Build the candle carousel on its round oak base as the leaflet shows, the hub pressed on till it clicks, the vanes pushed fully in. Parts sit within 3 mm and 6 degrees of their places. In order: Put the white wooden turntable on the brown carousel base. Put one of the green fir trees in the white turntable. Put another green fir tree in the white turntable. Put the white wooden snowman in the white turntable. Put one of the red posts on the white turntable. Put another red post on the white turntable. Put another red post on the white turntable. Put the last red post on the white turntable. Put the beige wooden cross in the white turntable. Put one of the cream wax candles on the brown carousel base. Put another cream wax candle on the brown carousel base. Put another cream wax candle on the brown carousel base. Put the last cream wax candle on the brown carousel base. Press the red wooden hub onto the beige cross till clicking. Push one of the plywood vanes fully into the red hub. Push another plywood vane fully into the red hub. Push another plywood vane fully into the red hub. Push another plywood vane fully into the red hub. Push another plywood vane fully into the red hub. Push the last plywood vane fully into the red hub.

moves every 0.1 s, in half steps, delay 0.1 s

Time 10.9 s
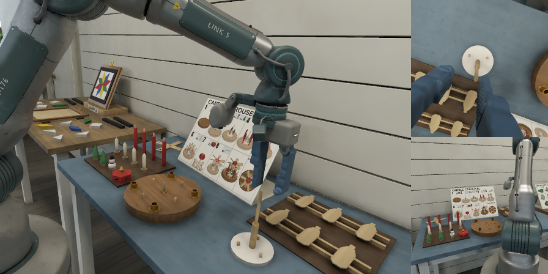C518 R535567375500600500429500570041e445476363

hold
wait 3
R496496500
R494494500
hold
hold
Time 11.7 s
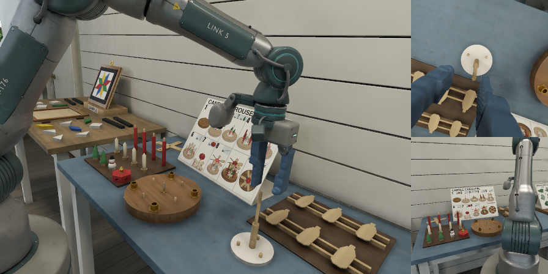C518 R535567375500600501429499570041e445476363

hold
R498516498
R500534498
R500548498
R500544498
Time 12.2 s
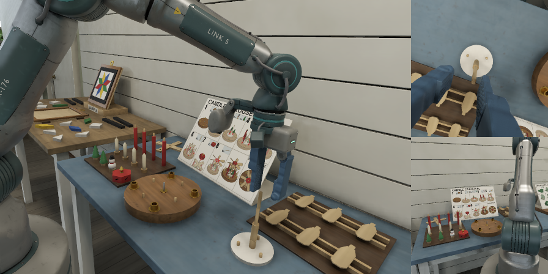C518 R535573375499600500429499570041e446477363

R500534496
R500526496
R500520496
R500516496500500500460
R500508496
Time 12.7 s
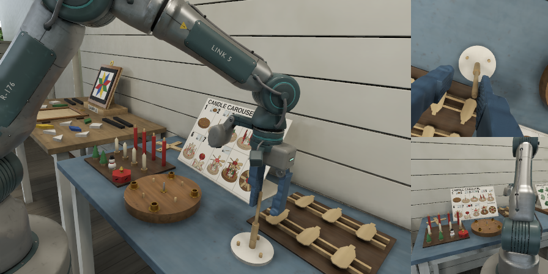C518 R535580374500600500429499570041e449478363

R498502498
hold
hold
hold
R498492500
R498466500
